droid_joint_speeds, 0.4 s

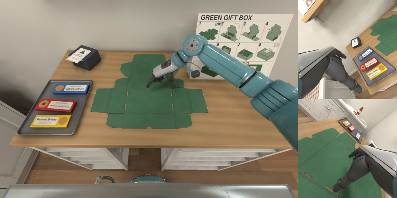R joints 67 23 -62 76 86 -71 -46, 518 -53 65, 0 0 -100, 4 100 0, 72, tips 15 -12 123, 15 105 124, 6 44 74. L joints 0 77 56 119 88 -107 21, 332 464 338, -3 -3 -100, -100 -3 3, 72, tips 15 12 123, 15 -106 124, 6 -44 74. Torso joints 344. Base. Head 0 54. Camera 128 0 510, 58 0 -81, 0 -100 0

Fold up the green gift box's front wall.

[-0.01, 0.00, 0.00, -0.01, 0.00, 0.01, -0.01, 0.25, 0.000, 0.000, 0.000, 0.000, 0.000, 0.000, 0.000, 0.000, 0.000, 0.22, -0.21, -0.53, 0.04, -0.28, -0.02, 0.23, 0.26, 0.000, 0.000, 0.000, 0.000, 0.000, 0.000, 0.000, 0.000, 0.000, 0.004, 0.000, 0.000, 0.000, 0.00, 0.00]
